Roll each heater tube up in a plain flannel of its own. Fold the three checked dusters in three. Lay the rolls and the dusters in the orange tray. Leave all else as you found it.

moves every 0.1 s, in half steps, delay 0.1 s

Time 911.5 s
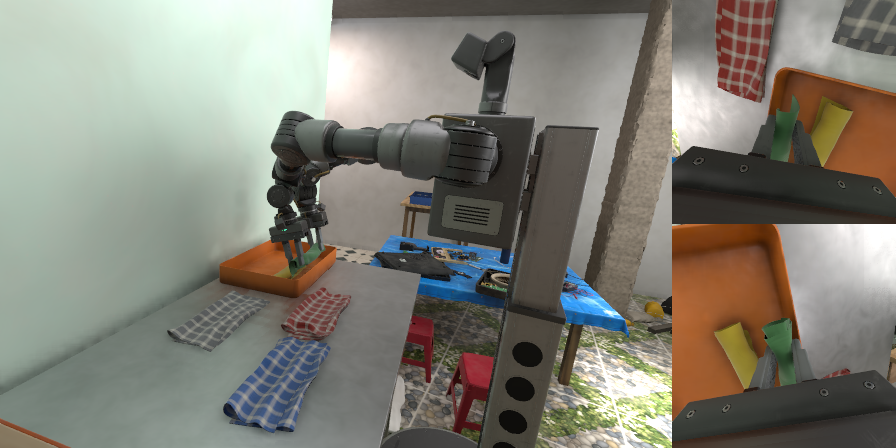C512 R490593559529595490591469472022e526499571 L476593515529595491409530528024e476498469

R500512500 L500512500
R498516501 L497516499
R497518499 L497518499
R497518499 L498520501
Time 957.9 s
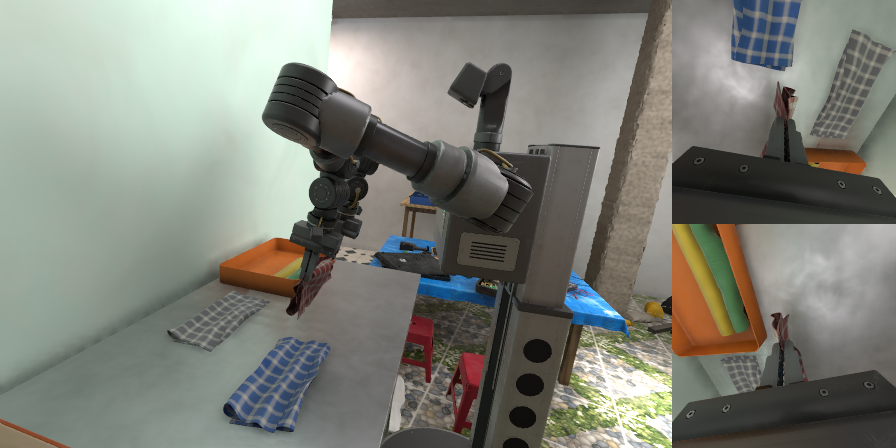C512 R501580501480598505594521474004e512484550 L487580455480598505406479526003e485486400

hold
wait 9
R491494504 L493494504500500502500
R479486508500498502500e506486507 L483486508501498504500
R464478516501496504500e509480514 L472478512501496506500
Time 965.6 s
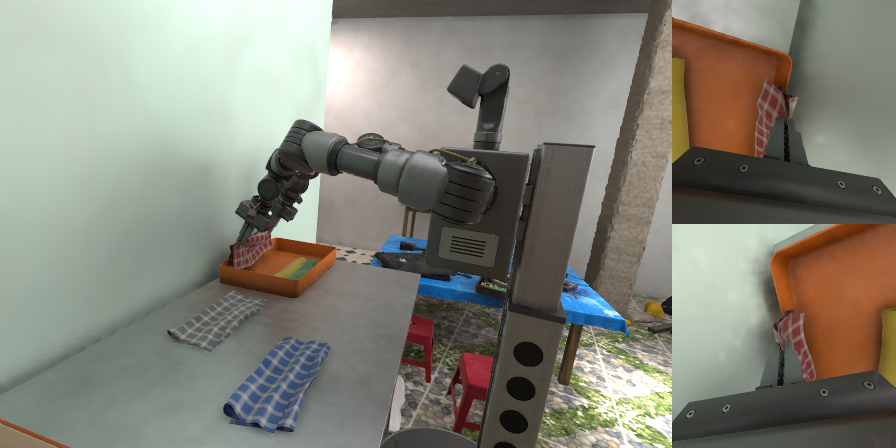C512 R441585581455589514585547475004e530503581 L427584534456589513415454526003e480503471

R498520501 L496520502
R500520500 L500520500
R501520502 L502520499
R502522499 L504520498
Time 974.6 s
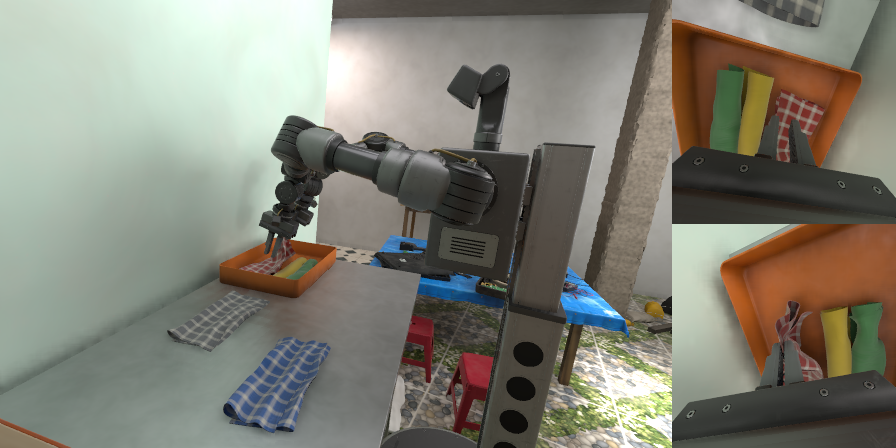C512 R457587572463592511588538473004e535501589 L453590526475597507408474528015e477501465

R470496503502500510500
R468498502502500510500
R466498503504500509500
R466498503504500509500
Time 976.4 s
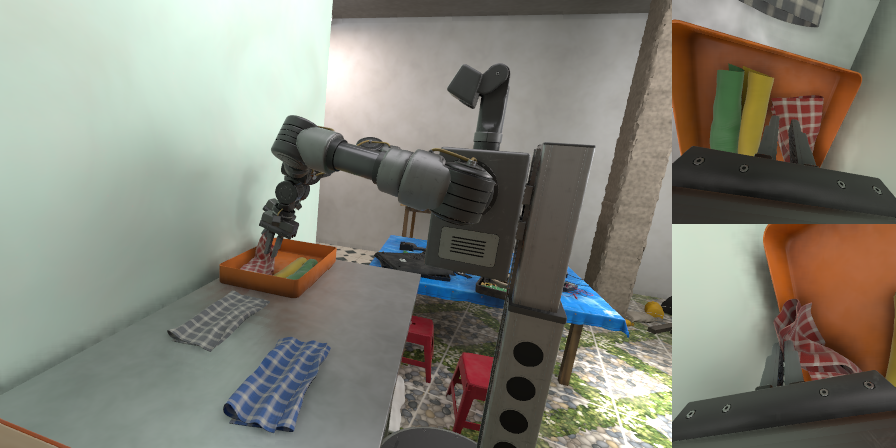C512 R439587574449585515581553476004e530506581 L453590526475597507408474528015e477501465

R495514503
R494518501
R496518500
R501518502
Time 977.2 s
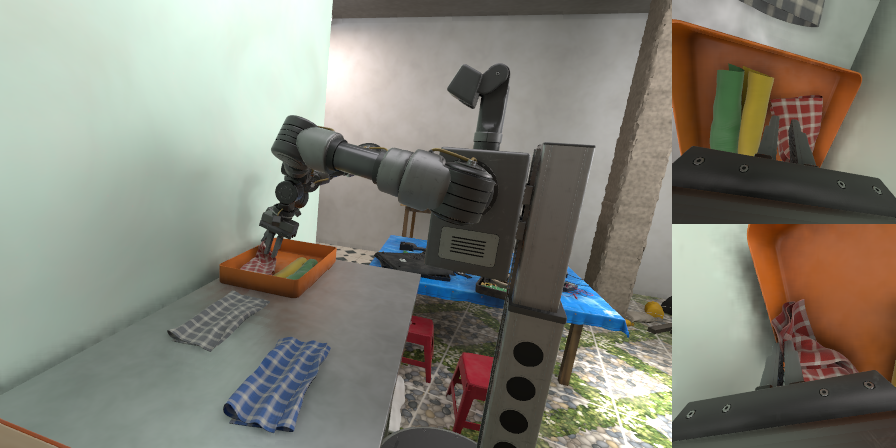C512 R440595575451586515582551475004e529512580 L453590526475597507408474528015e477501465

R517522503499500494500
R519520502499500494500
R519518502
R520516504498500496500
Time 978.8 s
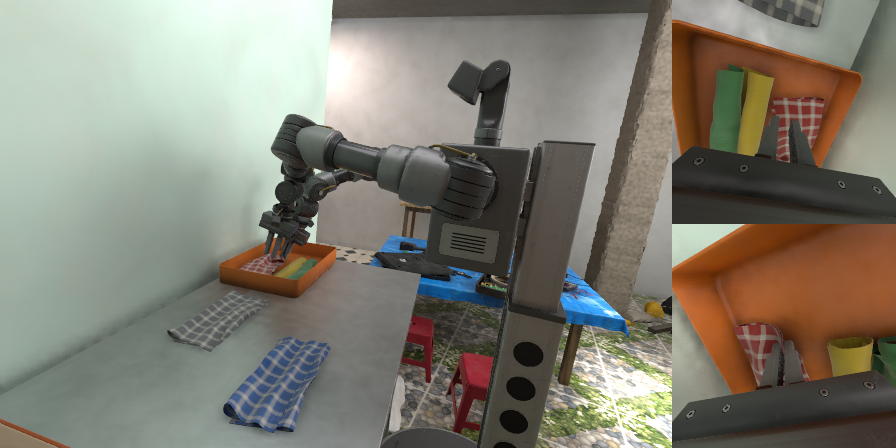C512 R458608578467594510590534473004e533515588 L453590526475597507408474528015e477500465

R517508503
R514508502498500496500
R510508502498500496500
R505508502
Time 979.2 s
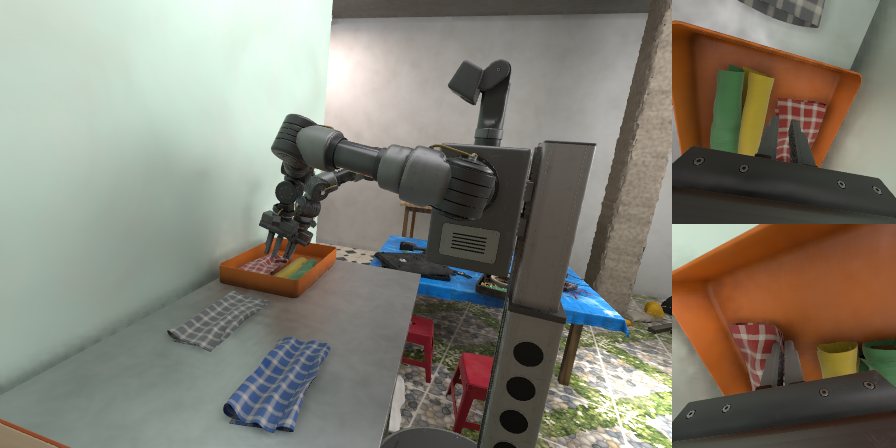C512 R461609578469595509591532473004e534515590 L453590526475597507408474528015e477500465

R503508501 L500500500
hold
hold
R501504502
R498500501502500499500
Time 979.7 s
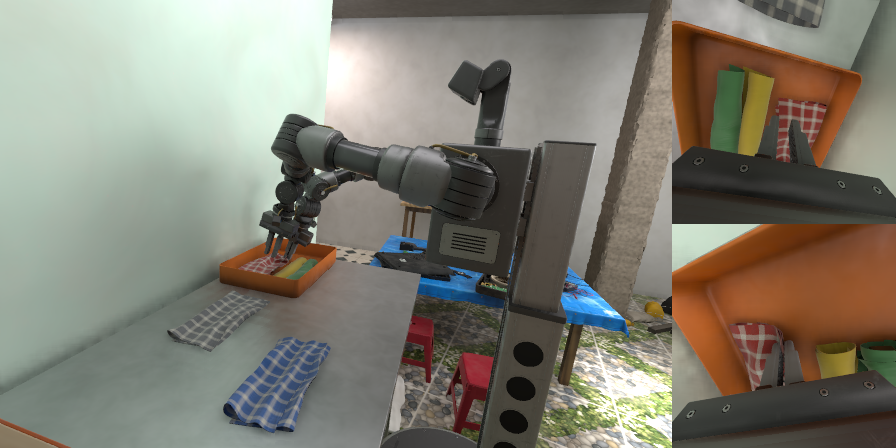C512 R461609578469595509591532473004e534514590 L453590526475597507408474528015e477500465

R496492500502500504500
R491484500503500507500
R488476499503500512500
R488474497503502512500
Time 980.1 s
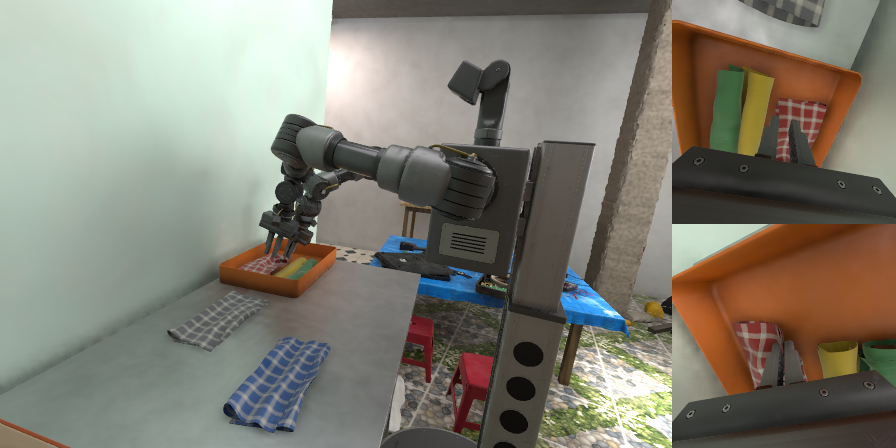C512 R460607578467594510590535473004e534513590 L453590526475597507408474528015e477500465

R488474499503500512500
R487476500503500512500
R487476500503500512500
R486478498503500512500
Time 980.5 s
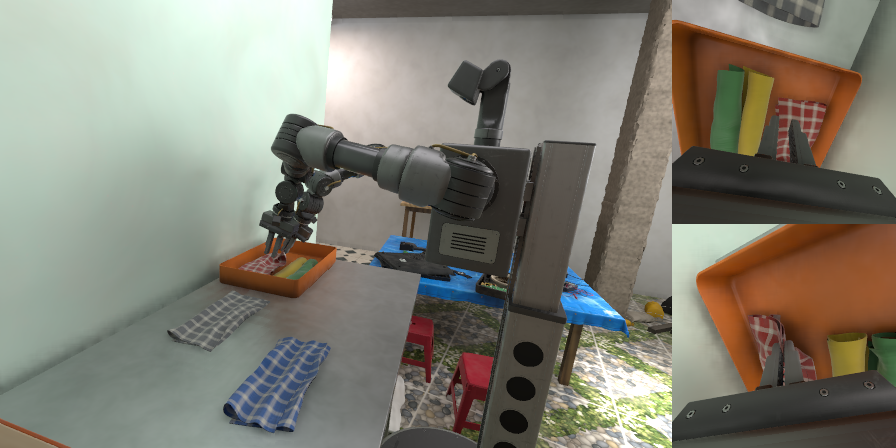C512 R457601578458590513586544474004e536510593 L453590526475597507408474528015e477500465

R486478498503500512500
R483476497504500514500
R481474498505500515500
R479476499505500515500
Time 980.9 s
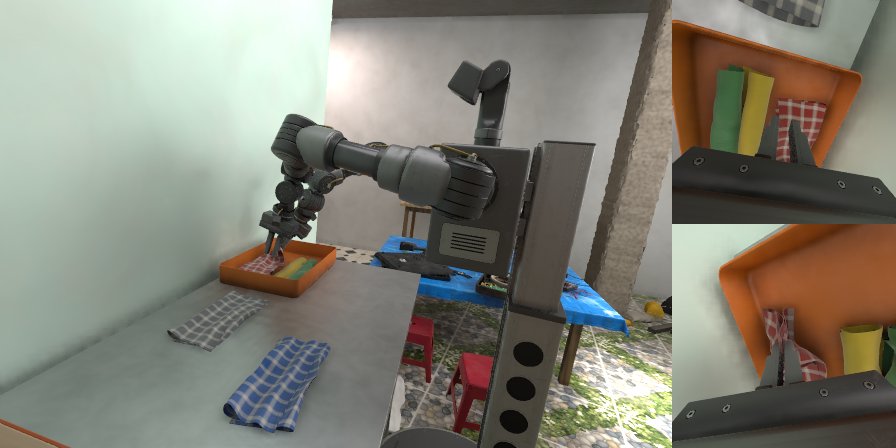C512 R454596577450585515581552475004e537509594 L453590526475597507408474528015e477500465

R480476500504500514500
R482478500503500512500
R486482498503500512500
R488486497502500510500e498490496
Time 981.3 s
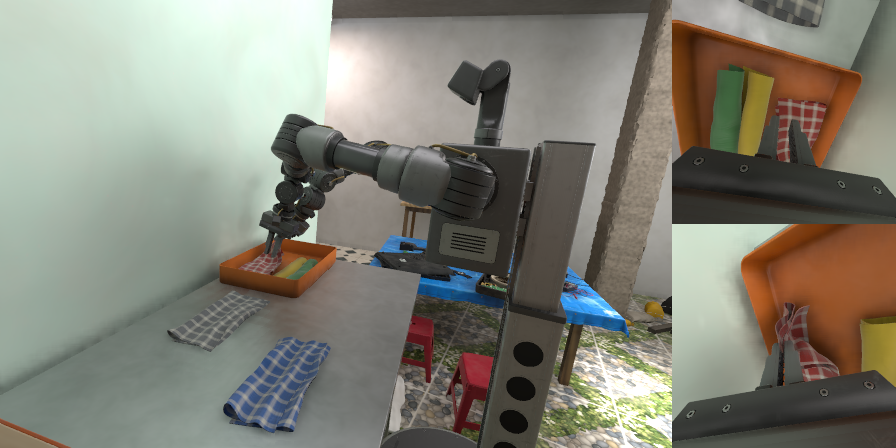C512 R450592577442580518576560477004e537508594 L453590526475597507408474528015e477500465

R490488498503500507500e501492497
R493492499503500505500e498494496
hold
hold
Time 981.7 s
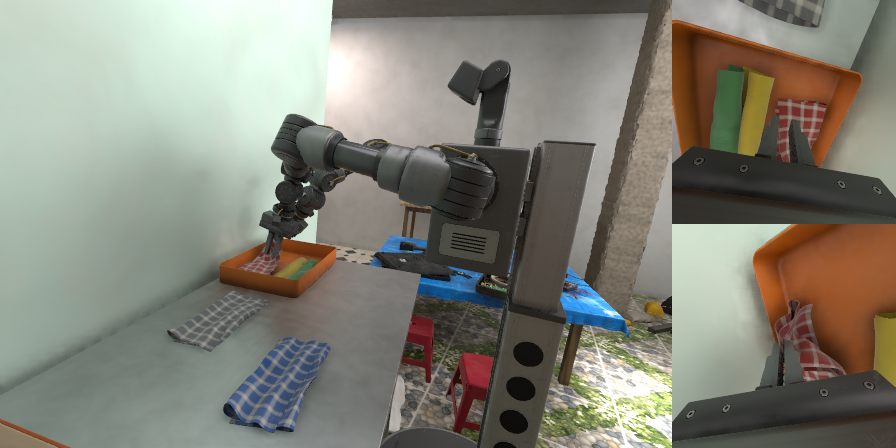C512 R448590577438576519573565478004e537506593 L453590526475597507408474528015e477500465

hold
L497502504499498498505
L495504509501496497511
L492510515499494494500
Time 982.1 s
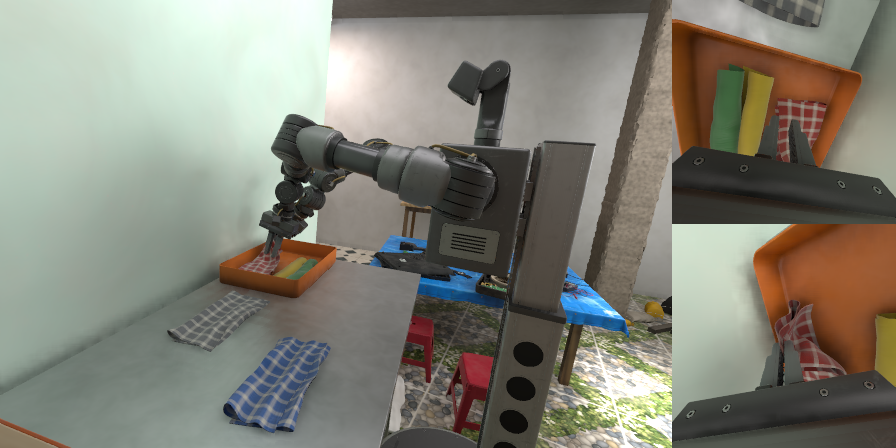C512 R448590577438576519573565478004e537506593 L453590526476597507407475528019e477500466

L488514521498492492505
L486518526498490490500
L485520529498490490505
L487522528498490490500
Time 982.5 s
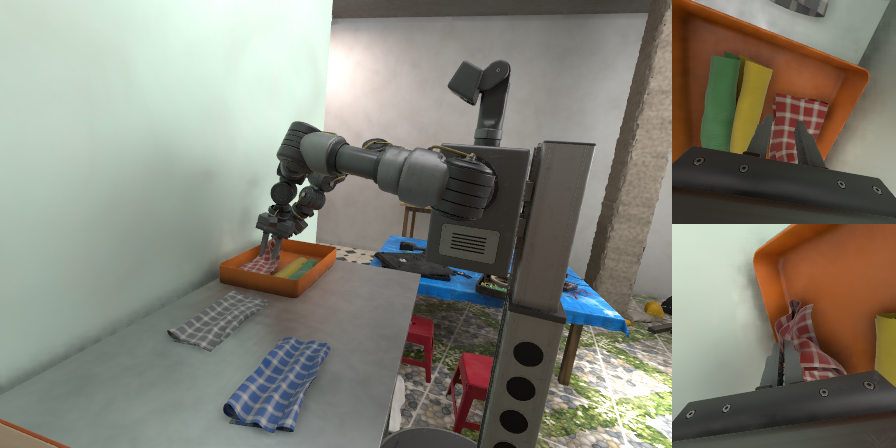C512 R448590577438576519573565478004e537506593 L450594531482598505404482522036e482506475

L488522526498490490506
R500498500 L492522521498492492500
L497518517499496494500
L499516512498498496500
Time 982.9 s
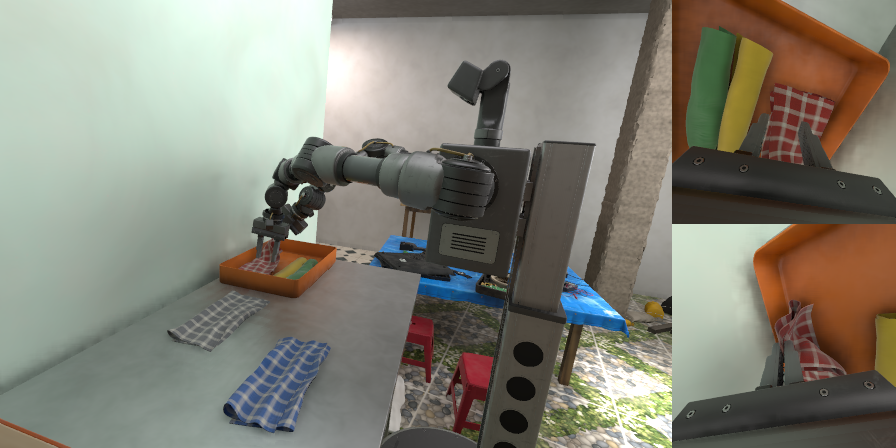C512 R448590577438576519573565478004e537506593 L448598536488599502402488516042e489513485

L502516508499500498500
L501516506499500498500
L502518504
L503518505499500498500
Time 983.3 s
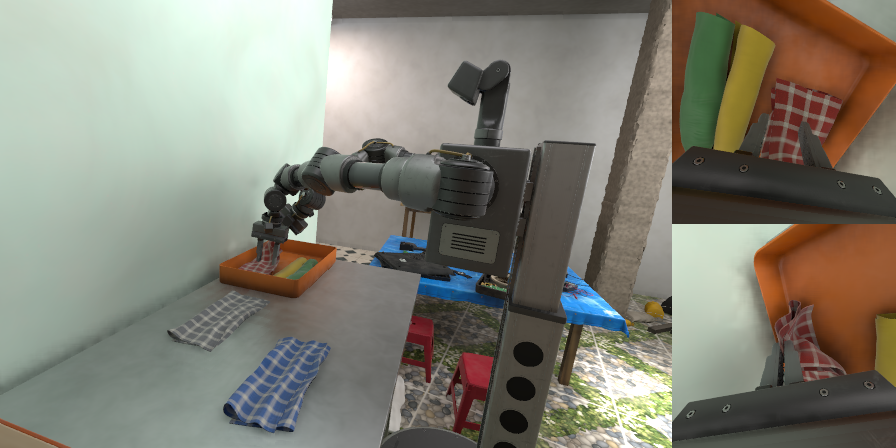C512 R448590577438576519573565478004e537506593 L448602538491600501402491515042e495520492

L502516504501500497500
L502516504e502518504
L501516502e496512500
L501516502e499508498
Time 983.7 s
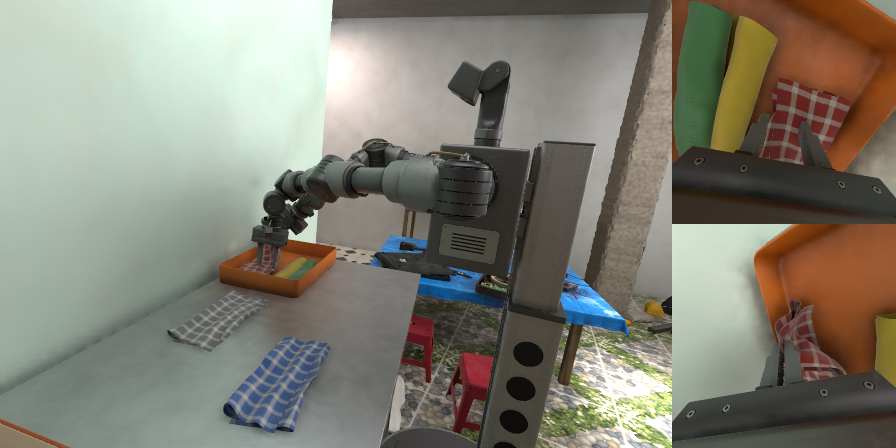C512 R448590577438576519573565478004e537507593 L449606539493600501401493515042e497524493

L500514500e498504496
L504518498e498510501
L502516499e501512502
L500512500e501508502
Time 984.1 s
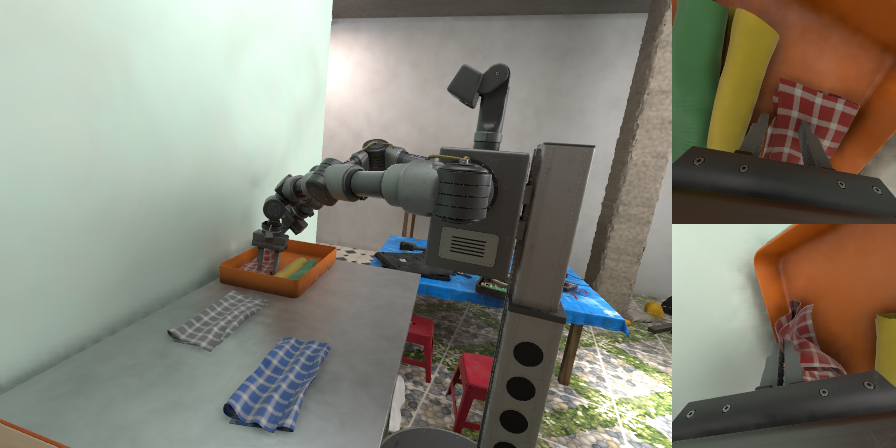C512 R448590577438576519573565478004e537507593 L449609539493600501401492515042e497525492

L500508500e502506499
L500506500e503506501
L500506500e502506504
L500504500e502504499
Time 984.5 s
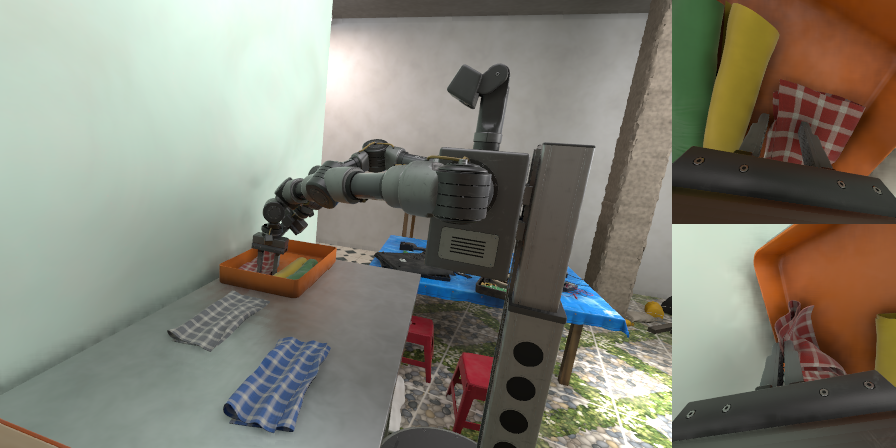C512 R448590577438576519573565478004e537507593 L449611539493600501401492515042e497527493

Le500502500
hold
R500500500
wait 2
L500502500500500500495
hold
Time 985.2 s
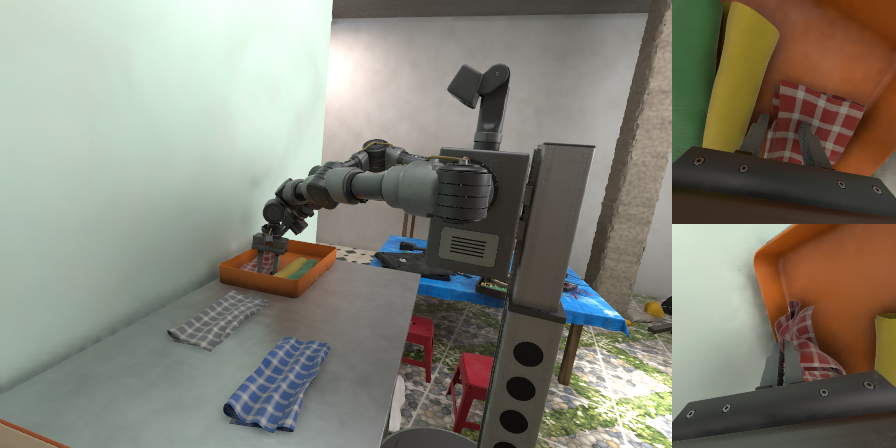C512 R448590577438576519573565478004e537507593 L449611539493600501402492516042e497527493

L500502500499500503493
L498500501500500504493
L496500500
L494500501501500502495
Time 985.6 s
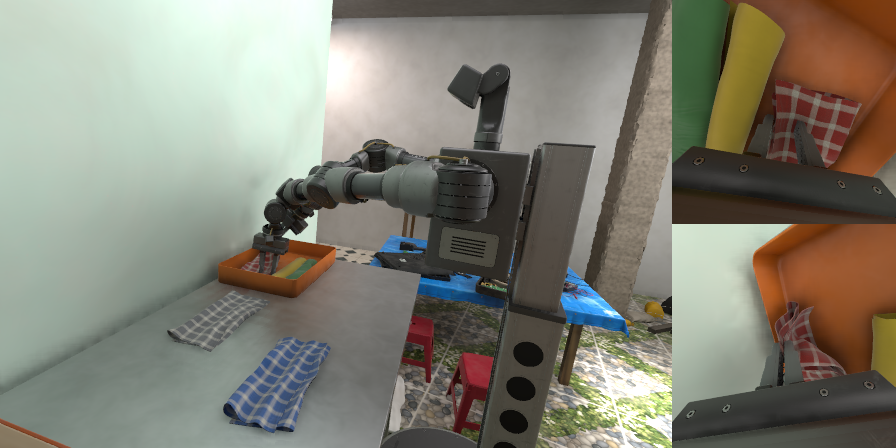C512 R448590577438576519573565478004e537507593 L449611539491600501402491516030e497527493

L494500501501500502500
L496500502502500504496
L494500501
L494502501499500503496
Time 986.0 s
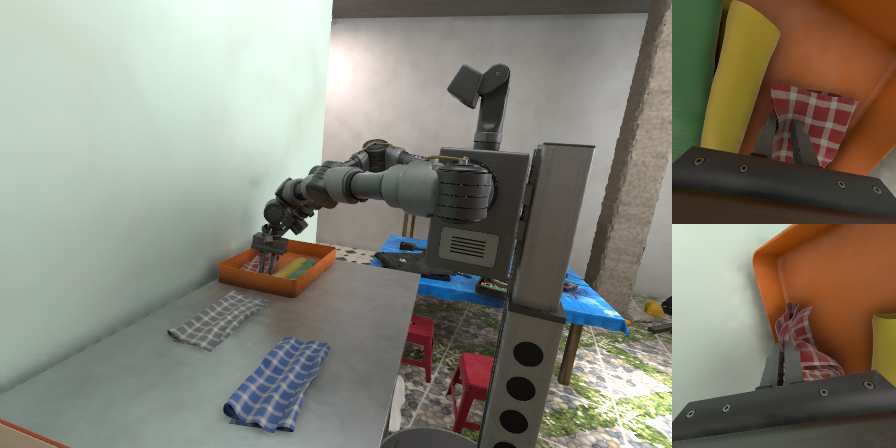C512 R448590577438576519573565478004e537507593 L447611539489599502402489516022e497526492

L494502501499500503500
L496500502502500504495
L494502501502500504500e489492492
L494502501501500502495
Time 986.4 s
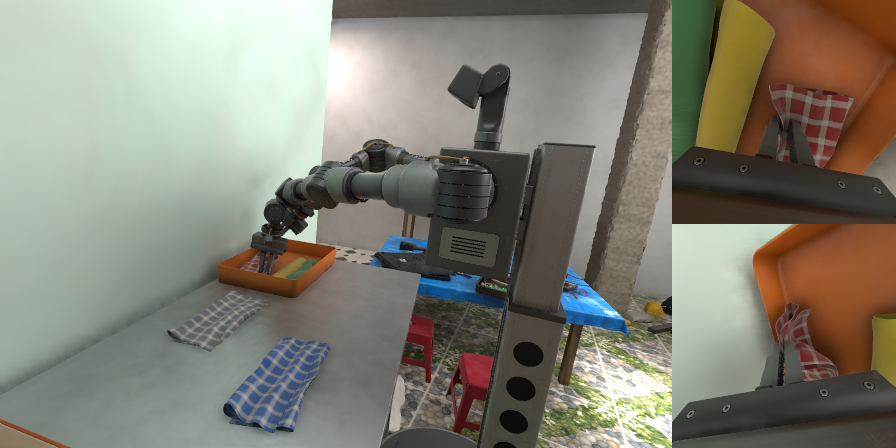C512 R448590577438576519573565478004e537507593 L446611540486599502402486515014e496526492

L496502500499500503500
L496504500499500503497
L496502500502500504500
L496502500502500504497
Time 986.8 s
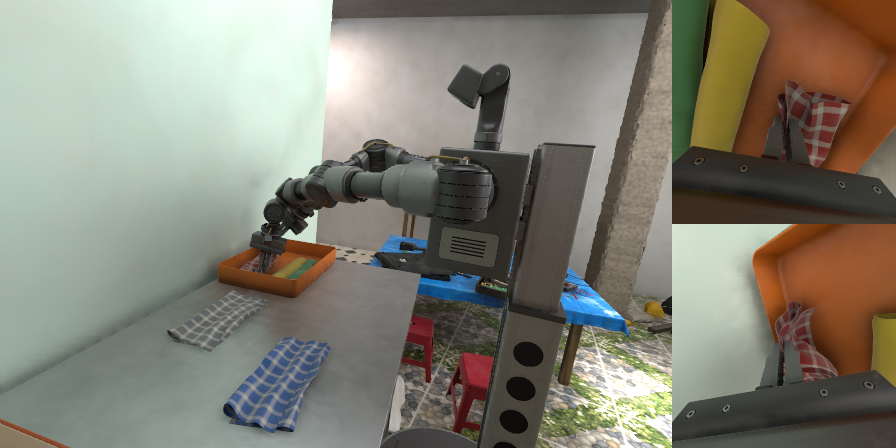C512 R448590577438576519573565478004e537507593 L445611540485599502402484515007e496526492

hold
L497502499
L498500501499500503500
L500500500499500503497
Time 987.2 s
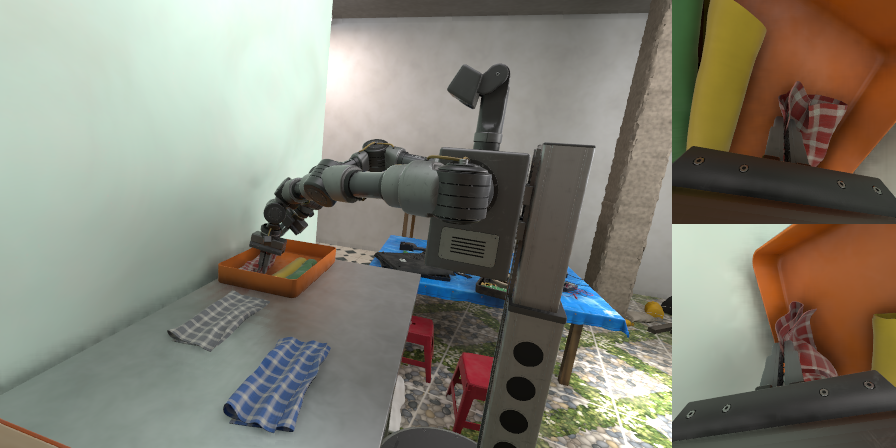C512 R448590577438576519573565478004e537507593 L444611540483598503403482516004e495525491

L499500498501500502500
L499500498
L500498500501500502500
L500498500
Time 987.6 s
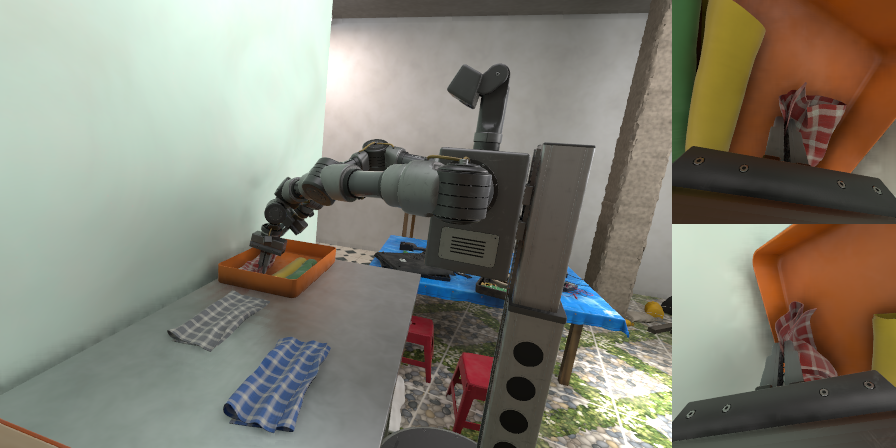C512 R448590577438576519573565478004e537507593 L444610540481598503403481516004e494524490

hold
hold
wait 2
R500498500499500498500 L500496500
R502498499 L499492498500502500500
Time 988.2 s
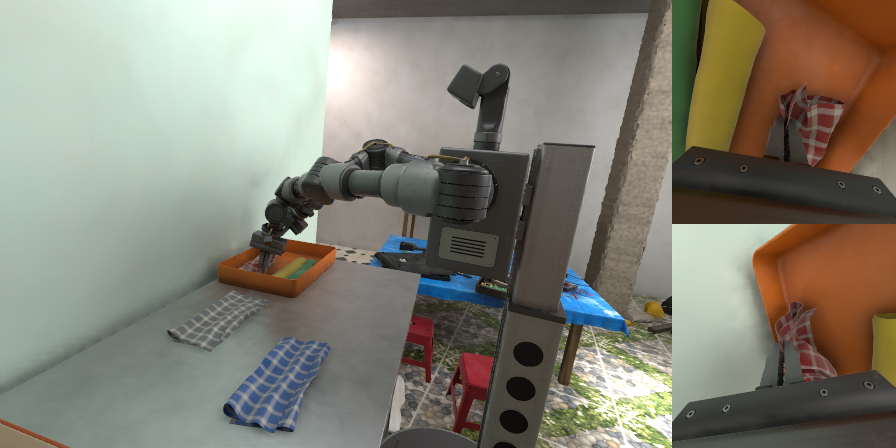C512 R448590577439577519573564477004e537507593 L444610540481598503403481516004e494524490

R502498499498500496500 L497486495500506500500
R504498500498500492500 L498482492500508500500
R504496498498500490500 L499476494501510502500
R505494497498500490500 L497472493501512502500
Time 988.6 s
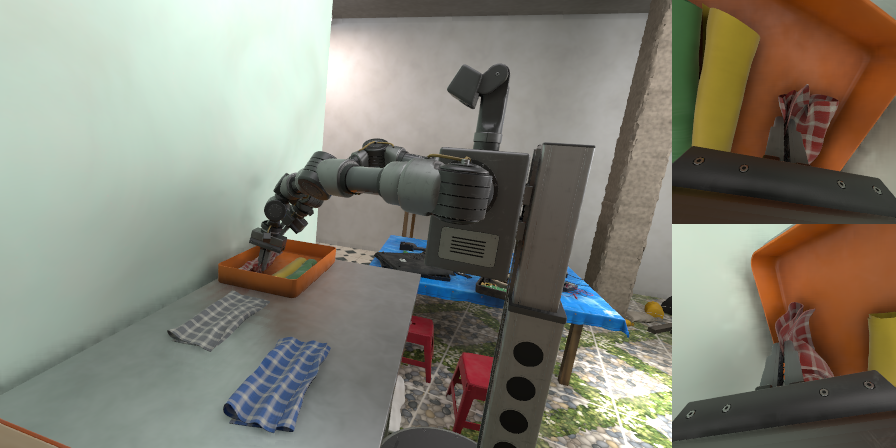C512 R448589577443580517577560477004e536506593 L444606539480598504404480521004e490519486

R506494499498500490500 L498468492501510502500e478476477
R506494499497500488500 L498468490500508500500e484480479
R506494499497500488500 L498470490500508500500e489476481
R508494498497500488500 L498472490
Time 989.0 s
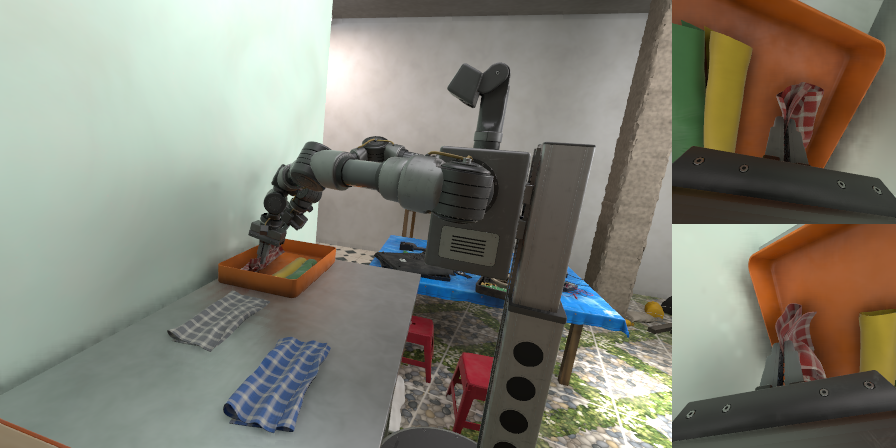C512 R450588577449585516581553475004e536504591 L443600537480598506406479528004e486514482

R508490498497500488500 L498466490500502500500
R512492497495500489500 L500470487
R512488497497500488500 L500466487
R514486498496500486500 L501466484499500498500
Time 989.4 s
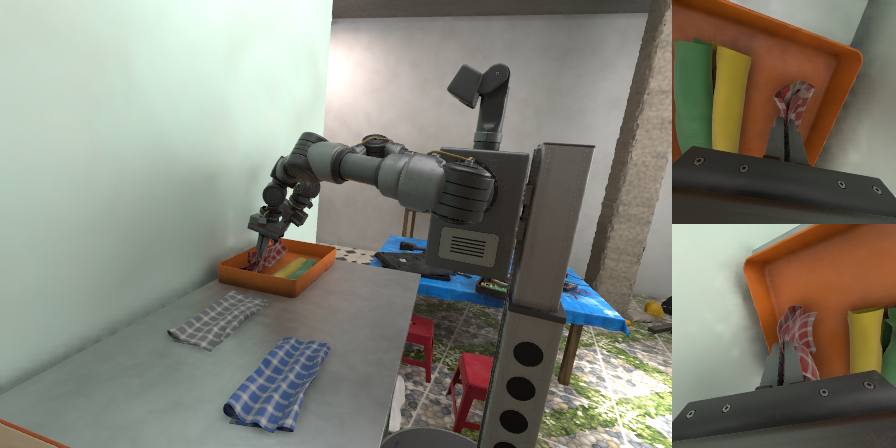C512 R452586576457589513585545474004e535502589 L443593534480598506406479528004e484508478

R518484496496500486500 L503466483
R520482495496500486500 L505466482499500498500
R520484495496500486500 L508466483499500498500
R522484496496500486500 L509468482498500496500
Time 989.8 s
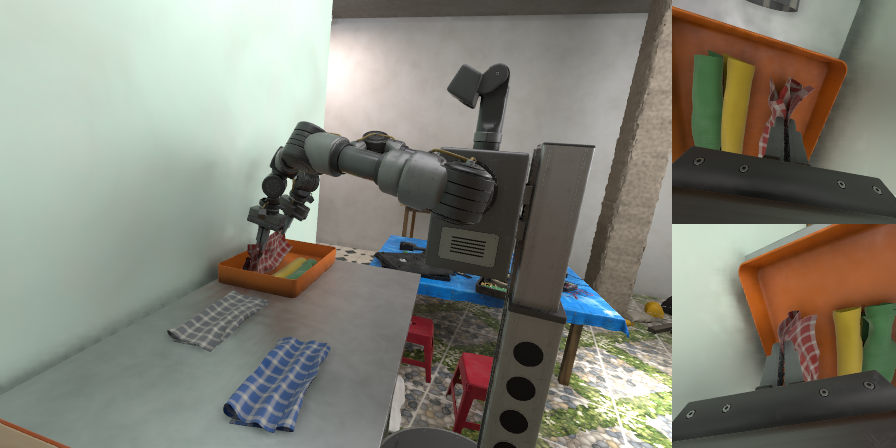C512 R456583575465593510589536473004e535499588 L444586531481598506406480529004e482502473

R522484496496500486500 L509472487498500496500
R523486498498502486500 L512476488498500496500e499474489
R526490499498502486500 L516482486498500496500e499474489
R528490498497500484500 L517484485497500495500
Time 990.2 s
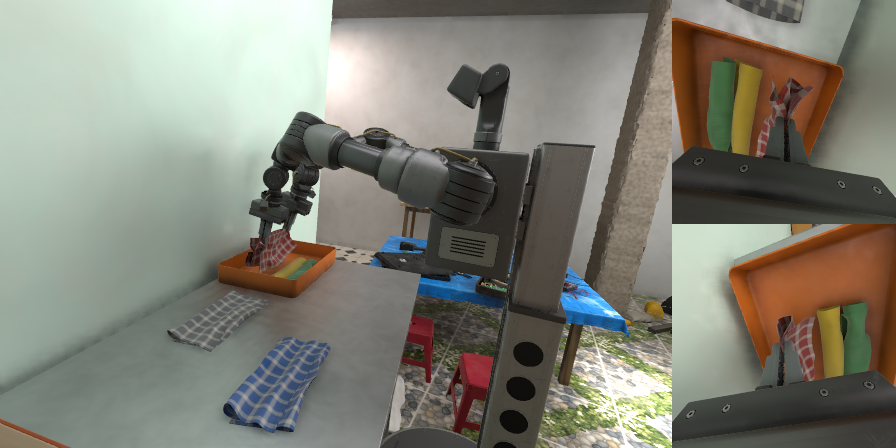C512 R460580574473596507592528472004e535497587 L447581529484598506406483529004e481498471

R532490498497500484500 L525486486497500493500
R536490497499502483500 L531486486496498491500
R540492497499502483500 L534488482496498491500
R542492496499500483500 L535488481495500489500
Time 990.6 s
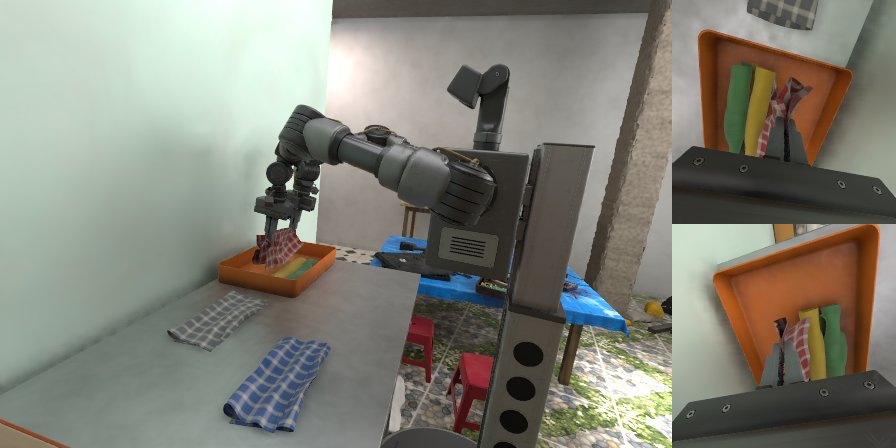C512 R467577572485599504595515471004e535494586 L453578527489599504405489529004e481494468

R541492494497500484500 L535490481495500489500e500482491
R538492496497502484500e502484495 L534490482495500489500e500480491
R534494497500502485500e501482493 L530492484496500491500e502482490
R530496499500500487500e501484493 L526494484496498491500e502486490
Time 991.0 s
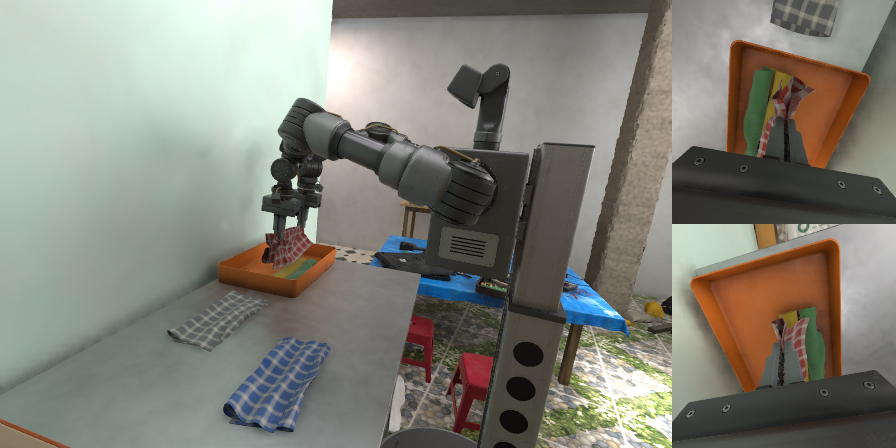C512 R475575569495600500596505471004e536491585 L461576525497600502405496530004e481490466

R522498501500500491500e502488495 L520496486e503488496
R515500504501502493500e502488495 L511498490496500497500e504488498
R510502507 L506500493496500497500
hold
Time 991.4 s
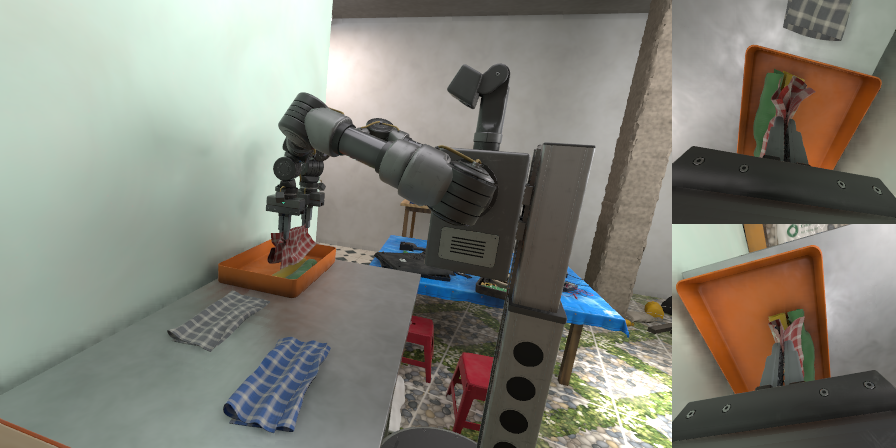C512 R478575568500600499596500471004e536489585 L464575524500600501404500530004e481488466

R503502507
hold
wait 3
R503506505 L499504494
R504510505 L500508496
